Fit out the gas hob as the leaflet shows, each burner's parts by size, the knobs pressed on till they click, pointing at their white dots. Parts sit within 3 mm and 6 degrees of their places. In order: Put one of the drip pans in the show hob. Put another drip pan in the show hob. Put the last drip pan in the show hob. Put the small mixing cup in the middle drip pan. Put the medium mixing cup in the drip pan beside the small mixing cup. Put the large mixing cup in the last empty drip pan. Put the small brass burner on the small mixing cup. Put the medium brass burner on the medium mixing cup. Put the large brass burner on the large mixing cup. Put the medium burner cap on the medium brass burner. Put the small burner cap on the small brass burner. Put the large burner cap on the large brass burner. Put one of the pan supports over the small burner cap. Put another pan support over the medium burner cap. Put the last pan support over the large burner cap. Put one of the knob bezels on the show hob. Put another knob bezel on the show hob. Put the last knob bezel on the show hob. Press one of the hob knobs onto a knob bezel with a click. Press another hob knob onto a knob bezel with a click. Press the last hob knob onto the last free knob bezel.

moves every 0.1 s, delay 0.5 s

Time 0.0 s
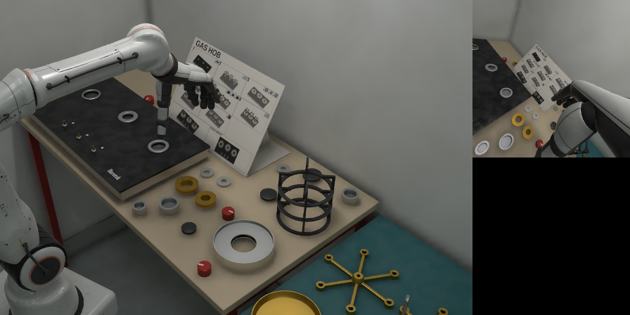C538 R464722570501600499551500586136t521485675i530648677m506649678r482650673l460647646e376664469

hold
Ri499500500m500498500
Ri497500500m500473498r500485502l500497502
Ri494500500m501437479r501441491l502469509
Ri493500499m502424446r502417458l509424494
Rm503447440r503431425l510415454
Rm502479458r502470436l506447436
R500500500m501495485l501486452
Rm500498491r501500492l500501482
Ri500501500m500500494r501500497l501502492
R503502497500502500500t500506501i500496500m500500495
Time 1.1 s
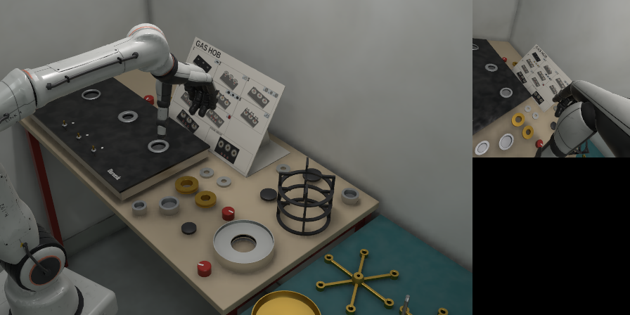C538 R464723570501600499551500586109t521484675i524647677m507583653r483587660l464607655e376664469

R508505493500505500500t500511501i500490500
R515510489500508500500t500513501i500488500
R521514485500511500500t500513500i500489500
R527518482500515501500t500512500i500488500
R530521479500517500500t500512500i500488500
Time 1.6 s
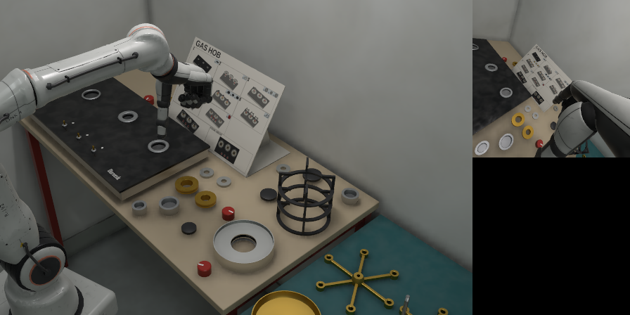C538 R464723570501600499551500586097t521484675i522643678m509562607r486557595l469554588e377664469

R532522477499518500500t500513500i500489500
R532522477499519500500t499512500i499488494
R533522477499519499500t500510499i500488488
R533523477499519499500t500509493i501488480
R533523477499518499500t501510486i502490485
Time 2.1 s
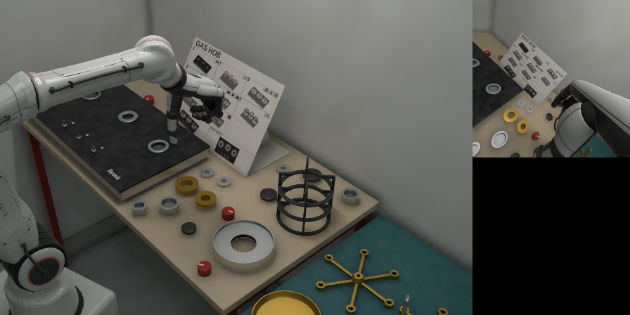C538 R473729564499600500566501575069t522503677i522626678m509562606r486557594l470555585e376663470

R532524478499518499500t500507486i502490492
R532525477499518499500t500503491i502490498
R531527477499518499500t501506491i501494500
R531529478499518499500t502511494i500495500
R530531479499517499500t502510495i500495500
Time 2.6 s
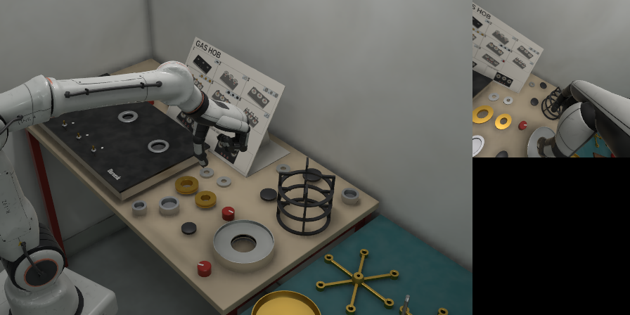C538 R491741551498600500588502548040t522522675i522604665m509562606r486557594l470555585e381663475

R528532481499516499500t501508498
R525532482498515499500
R520531486499512499500
R515528489499508498500t500501500
R509522493499505498500
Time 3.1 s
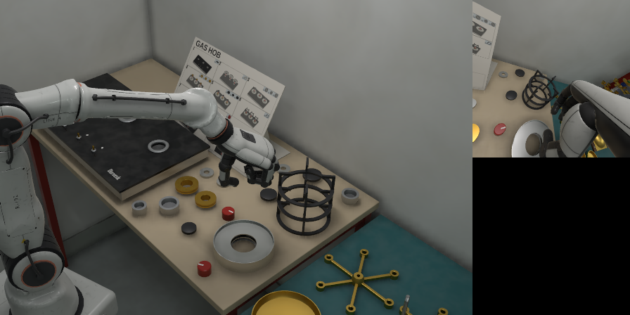C538 R508756539496600501599503517021t523534656i525592657m509561605r486557594l470555585e391663481

R504516497t500502500
R500509499499501499500t501500500
R499503499t501502499i501496498m500500498r500501498l500500498
Rt500502500i500499499m500501500r499500500l500500499
Rt500502500i500498499r499500500
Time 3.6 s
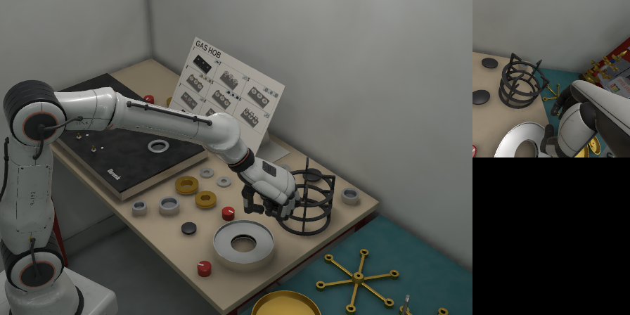C538 R520773531496600501600504493011t524542654i525588657m509561605r486557594l470555585e405665487

Rt500501501i500501501r500500501
Rm500500501
hold
R500498500
hold
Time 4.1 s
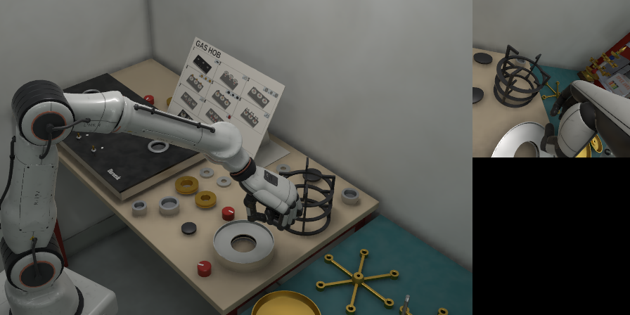C538 R521778530497600500599503490008t525544654i525586656m509561604r486557593l470555584e407665488

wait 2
R499502499
R499509499e500509500
R499518499e500518500
R499523500e500522500
R500522500e501521500
R499519500e499520500
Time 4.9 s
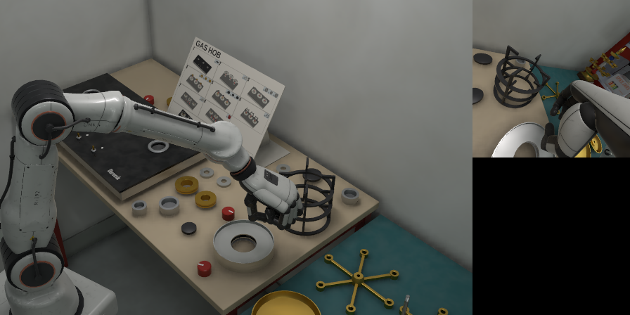C538 R522777530497600500599503490008t525545655i525587657m509562605r486557594l470555584e407665488

R499511500e497517499
hold
hold
hold
hold
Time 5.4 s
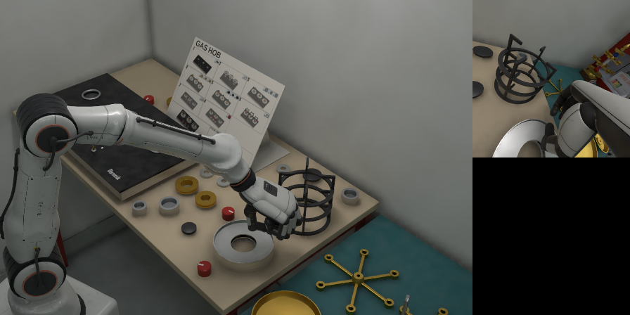C538 R522787530497600500599503490008t525545655i525587657m509562605r486557594l470555584e408674489

hold
R501508499
R502515499501501499500
R502515500
R501508500
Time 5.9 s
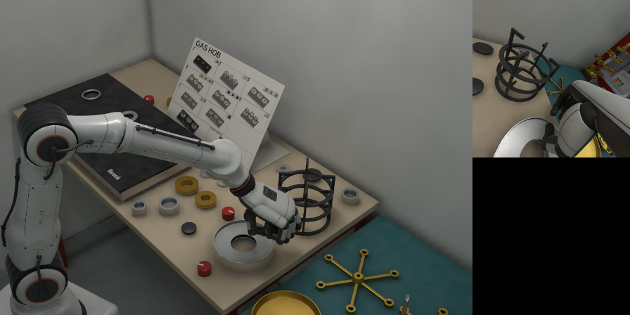C538 R521790530497600500599503490008t525545655i525587657m509562605r486557594l470555584e407678488

R500505500
R500504500
hold
hold
R500500499
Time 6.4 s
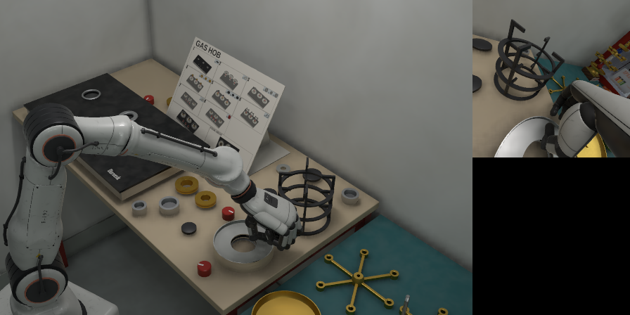C538 R523795530498600501599502490008t525545655i525587657m509562605r486557594l470555584e409679489

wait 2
R499500500
hold
R499501500
Rt500503500i500497500
Rt500505500i500495500
Ri500495500
Ri501495500
Rt500502501i501494500
R500501499t500502501i501494500
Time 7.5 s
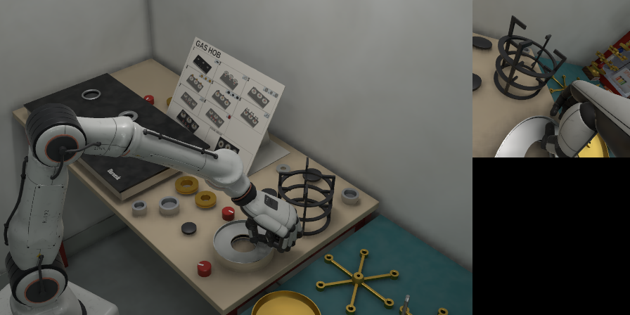C538 R523797530498600501599502489007t524546654i525587657m509562605r486557594l470555584e410679490

Rt500503501i500494500
Rt500503500i500499499
Rt500503500
Rt500504500
R499501500
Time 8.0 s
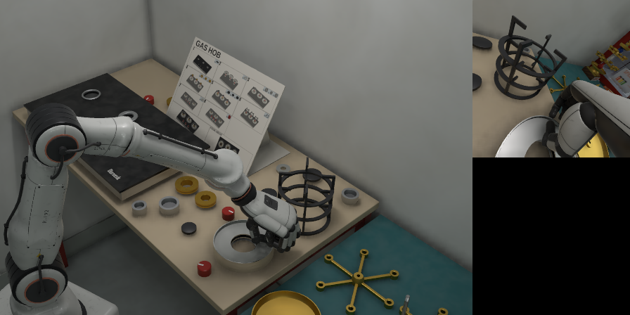C538 R523797530498600501599502490000t524551654i526579657m509562605r486557594l470555584e410679490

Rt500503501
Rt501501499i501496498m500500499
Rt502509495i502488493m500500496r500501496l501501497
Rt503516490i504481488m500499495r500500496l501501496
Rt503518490i504481488m500500495r500500496
Rm500500495r500500496l501501496
Rm500500496r500500496
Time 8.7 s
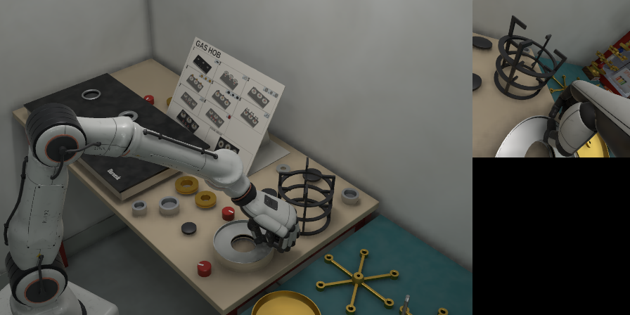C538 R523797530498600501599502490000t524557654i527578657m509562605r486557594l470555584e410679490

Rm500500496r500501496l500501497
Rm500500496r499501496l500501497
Rm500500496r499501496l500501497
R500499500m500500496r499501496l500501497
R499494500
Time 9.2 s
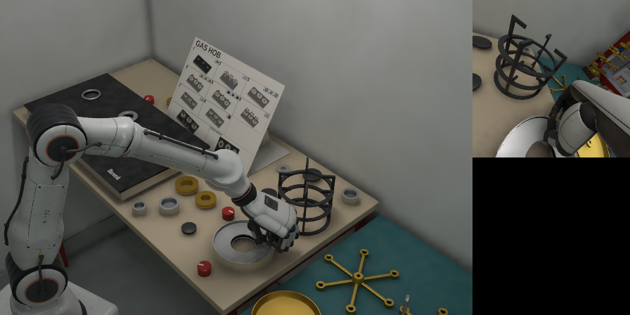C538 R523797530498600501599502489000t525558653i527575655m509562598r486557588l470557579e411679490

R498488500m500501497r500502498l500501498
R493485504500498499500
R487485509500496500500
R479486515500494500500i504482489m500501499r500502499
R474488521500493500500
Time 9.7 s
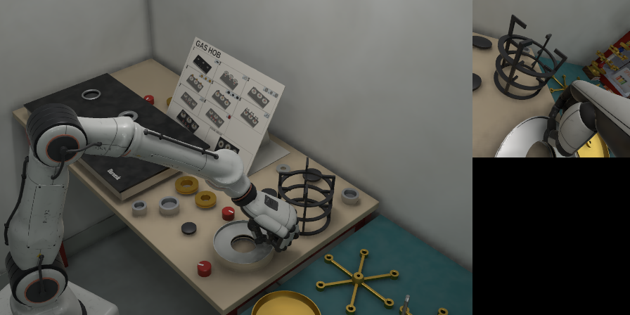C538 R523797530497600501599503489000t525558653i527575655m509562592r486559581l469559574e411679490

R471489528500491501500
R470489535500489501500
R471489540500489501500
R473491542500489501500
R477492545501489501500
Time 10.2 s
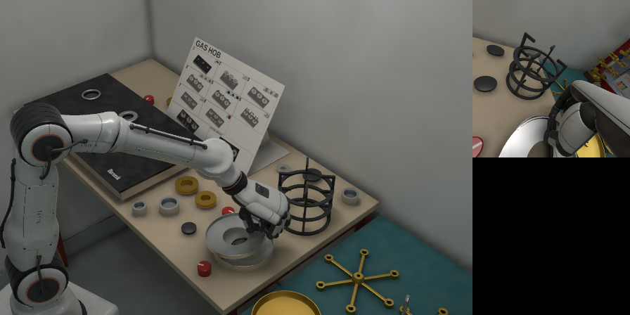C538 R516790535499600501600501496000t524558653i527575655m509563589r486561580l469560572e404677488

R480492547501489502500
R483492548501488502500
R485492548501488501500
R486492548501489501500
R486492549501489501500
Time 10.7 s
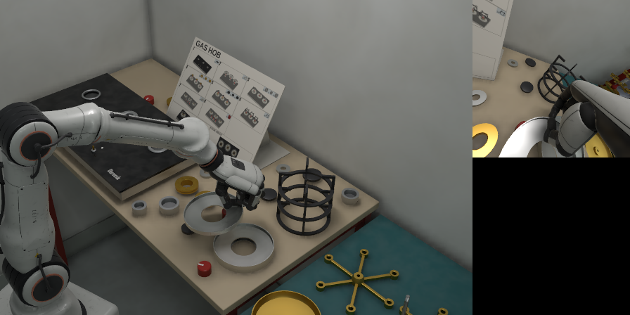C538 R501785556499600499599501515000t524558653i527575656m509564589r486561580l469560572e397676487

R487491549502489501500
R487491547502489501500
R488493541501490500500
R489494532501492500500
R492495522502494501500
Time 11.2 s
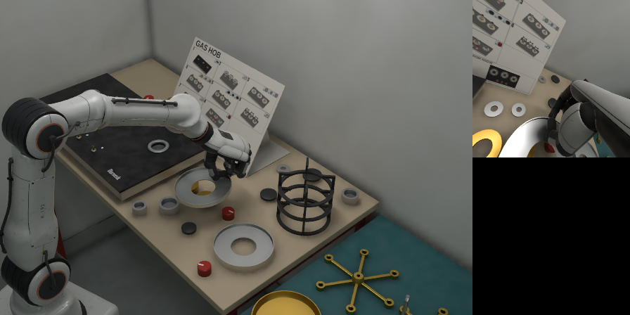C538 R492781582498600498593502536000t524558653i527575656m509564589r486561580l469560572e400677493

R495496514
R498498506501499500500
hold
hold
R500499499
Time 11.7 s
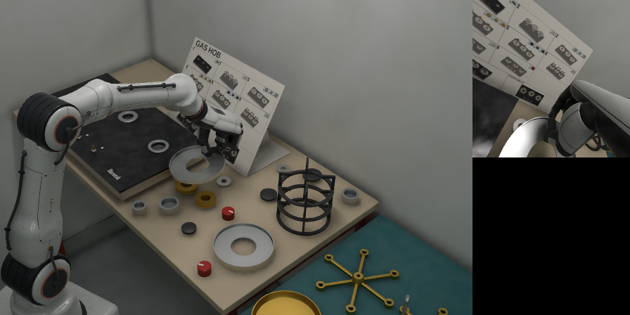C538 R486777604499600498585502552000t524558653i527575656m509564589r486561580l469560572e404680503

B500501500
B501507500
B503519500
B505532500
R498499501500500500500 B506543500
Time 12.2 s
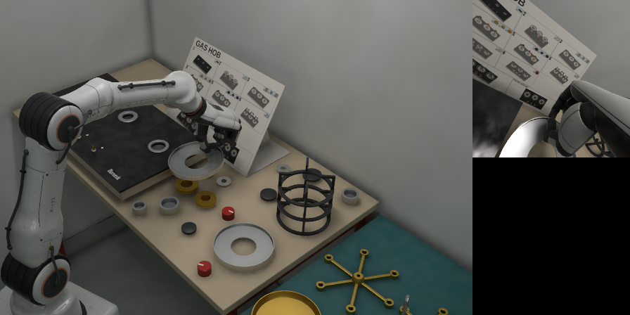C538 R485777607499600499584502553000t524558653i527575656m509564589r486561580l469560572e404681504

B508552501
B509559501
B509561501
B509560500
B508556500
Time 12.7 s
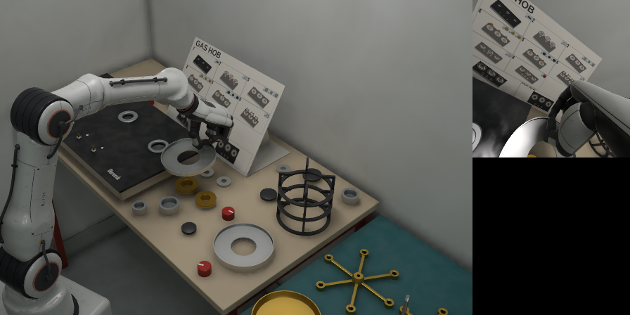C538 R477777613498600499584502554000t524558653i527575656m509564589r486561580l469560572e399681509

B507549501
B505539501
B504528500
B502514500
R501499498
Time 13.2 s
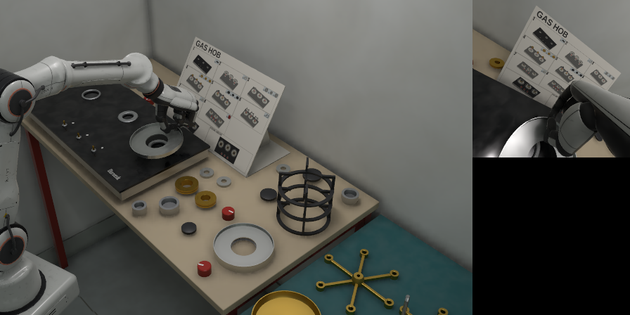C538 R452777634498600499584502554000t524558653i527575656m509564589r486561580l469560572e374681529

hold
hold
hold
R498499503500499500500
R496499507500498500500
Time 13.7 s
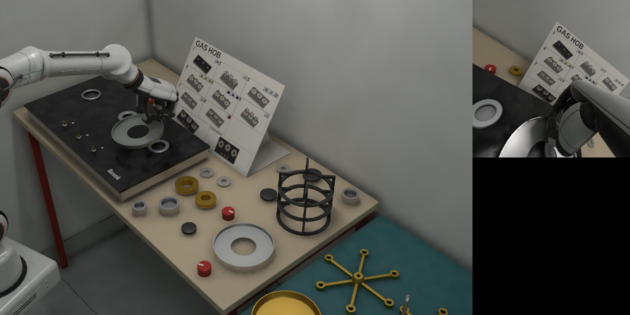C538 R439777644499600499584502554000t524558653i527575656m509564589r486561580l469560572e359681541

R493499513500497500500
R491499518500495500500
R488499522500494500500
R487499526500493500500
R484499531501492500500
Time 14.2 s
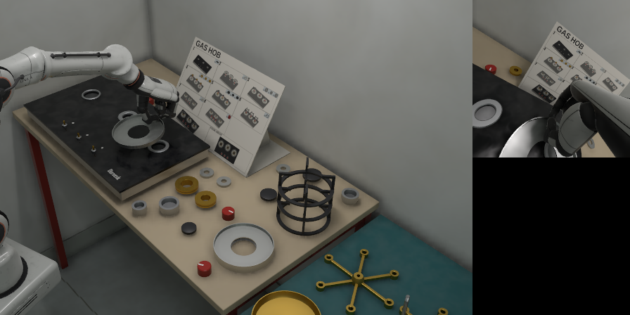C538 R439777644498600499584502555000t524558653i527575656m509564589r486561580l469560572e359681541

R483500535501491500500
R481500538501490500500
R482500538501490500500
R483502535501491501500
R485503530501492501500
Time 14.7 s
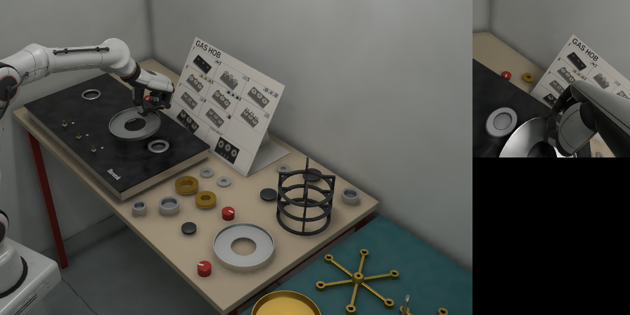C538 R433777657499600498577502563000t524558653i527575656m509564589r486561580l469560572e361683546

R488504523501494500500
R491504517501496500500
R494504510501497500500
R498503505
R499501502
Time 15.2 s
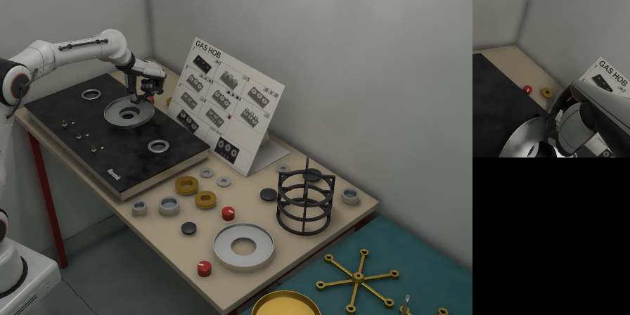C538 R424778677499600498565503576000t524558653i527575656m509564589r486561580l469560572e363689558

R500500500
R500499499
hold
hold
hold
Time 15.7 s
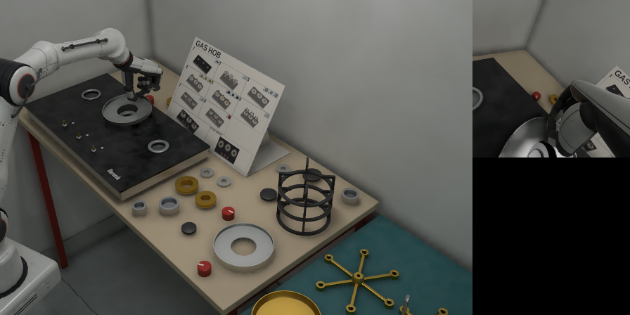C538 R420781684499600498560502580000t524558653i527575656m509564589r486561580l469560572e363693564

hold
R501499498
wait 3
R499500499
R499502500
R499503501500499500500
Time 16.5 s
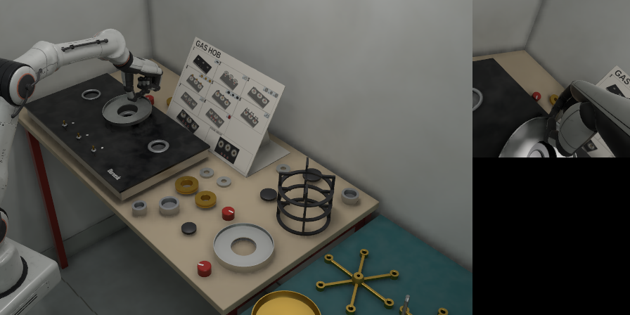C538 R420781684499600498560502580000t524558653i527575656m509564589r486561580l469560572e363693564

R499504500
R500504499
R500505499
R500505499
R500505499
R500504499
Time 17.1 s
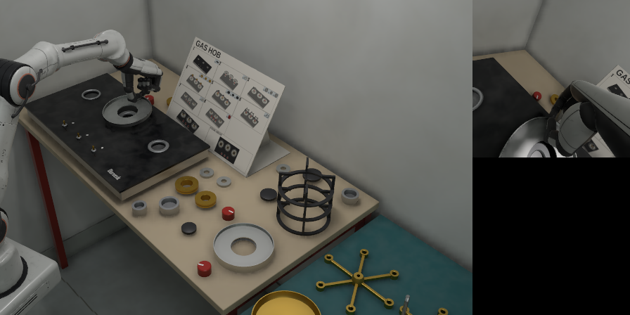C538 R420782685499600498560502580000t524558653i527575656m509564589r486561580l469560572e364693564

R500504499
R500504499
R500505499
R500504499i504483490
R500503498t502509496i502492496
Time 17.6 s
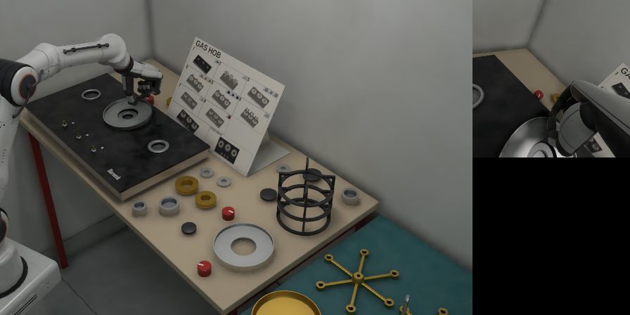C538 R420785685499600498559502580000t524558653i527575656m509564589r486561580l469560572e364694565

Rt500499500i500499500
Ri500501500
R500499499t500498499i500501499
Rt500498499i500501499
Rt500497500i499503499
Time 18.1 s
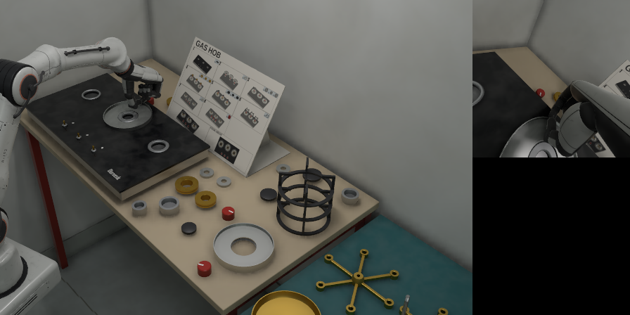C538 R420788685499600498559502580000t524558653i527575656m509564589r486561580l469560572e364695566

Rt500491501i498511500m500498507r500500504l500500503
Rt500492502m500497510r500497508l501497507
Ri499506501m499499512r500498505l500498505
Rm499500509r500497508l501498507
Rt500499501m500502505r500498506l501499506
Rm500500503r500498505l501498504
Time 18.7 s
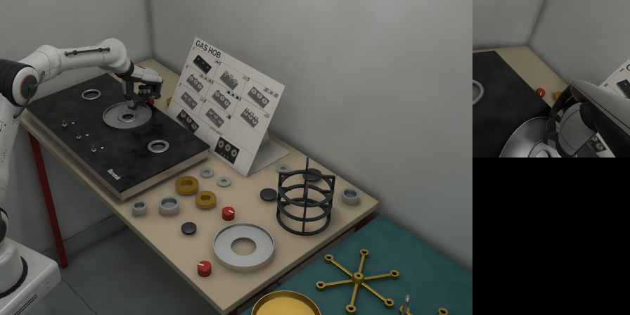C538 R420789685499600498559502580000t524554652i526578656m509564589r486561580l469560572e364695566

Rt500499501m500500502r500500503l500500502
Rt501499500m500500502l500500501
hold
Rt501499500
hold
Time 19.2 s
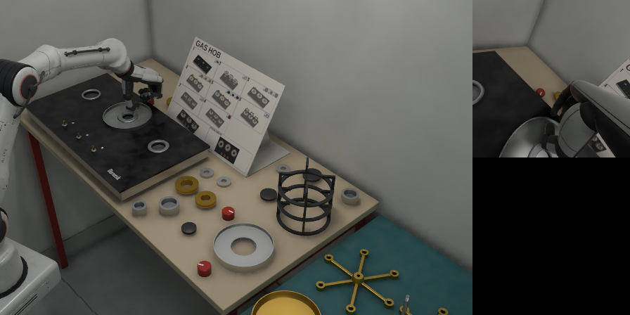C538 R420789685499600498559502580007t524546654i525588657m509561603r486557591l469556582e364695566

R501493498t500499501
R502484497500501500500
R508481487500503500500
R517486472500505500500
R525492458500507500500t500501500
R529495450500508500500
R530498447500509500500
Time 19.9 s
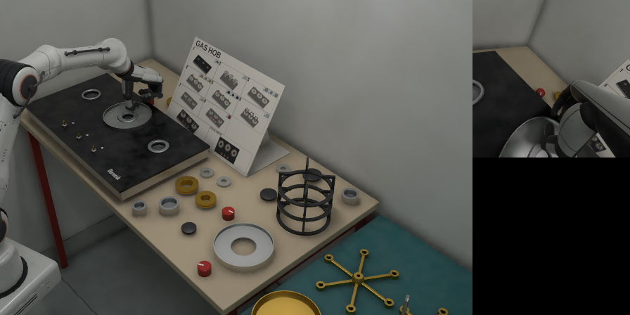C538 R420788685499600498559502580008t525546655i525588657m509562605r486557594l469556584e364694565

R530500445500510500500
R529501445499510500500
R529502445499509500500
R528502445499509500500
R528502443498510500500
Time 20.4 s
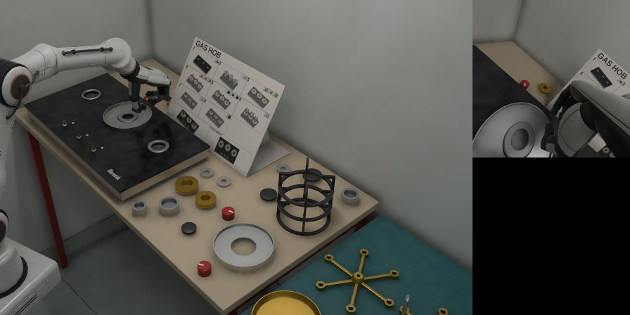C538 R430782668499600499567501574008t525546655i525588657m509562605r486557594l469556584e364688554

R527502444498510500500
R528502444499510500500
R527502445499509500500
R528502444498509500500
R529502445498510499500
